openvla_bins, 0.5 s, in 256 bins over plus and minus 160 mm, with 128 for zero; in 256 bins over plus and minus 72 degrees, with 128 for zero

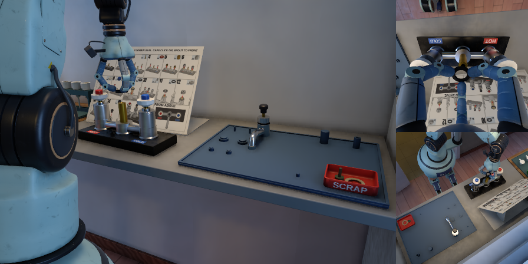R -220 -117 831, 3 95 32, -50 -26 83, 28, tips 0 -24 132, 18 10 133, -19 11 133. Base. Camera 308, -2 -95 -32

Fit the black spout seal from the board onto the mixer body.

126 141 134 128 128 128 24 128 128 128 128 128 128 128 128 128 128 128 128
